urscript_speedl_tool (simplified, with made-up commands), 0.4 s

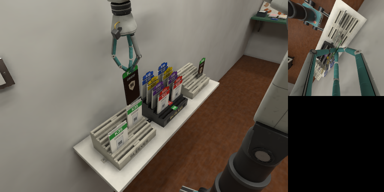R -52 320 589, 7 99 8, -76 0 65, 0, tips 0 -5 199, 5 4 198, -4 4 199. Base. Camera 698, 0 60 80, 100 0 0

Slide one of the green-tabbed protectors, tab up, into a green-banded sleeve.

speedl(in_tool([0.000, -0.005, 0.017, 0.07, 0.02, -0.01]), a=5)
rq_move(244)
set_thumb([0.000, 0.003, -0.003])
set_index([0.000, 0.000, 0.000])
set_middle([0.000, 0.000, 0.000])
set_base([0.000, 0.000, 0.000])
